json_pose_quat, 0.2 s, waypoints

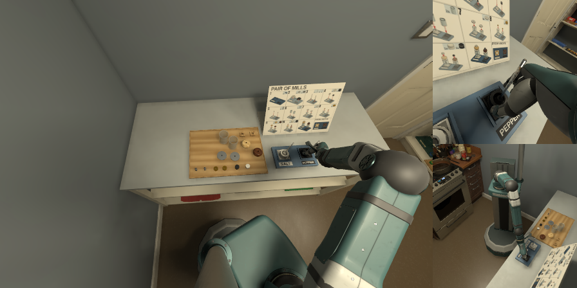R 615 337 68, -3 34 -94, 100 7 0, 36, tips 15 12 124, 15 82 126, 6 43 74. Base. Head 62 62. Camera -29 230 885, 22 42 -88, 88 -47 0
{"arm": {"position": [0.615, 0.337, 0.068], "rotation": [0.127, -0.670, -0.722, -0.116], "gripper": 0.036, "thumb": [0.015, 0.012, 0.124], "index": [0.015, 0.082, 0.126], "middle": [0.006, 0.043, 0.074]}, "base": [0.000, 0.000, 0.000], "head": [1.083, 1.081]}

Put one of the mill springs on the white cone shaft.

{"arm": {"position": [0.615, 0.337, 0.108], "rotation": [0.130, -0.672, -0.720, -0.116], "thumb": [0.015, 0.013, 0.125], "middle": [0.006, 0.044, 0.074]}, "base": [0.000, 0.000, 0.001]}
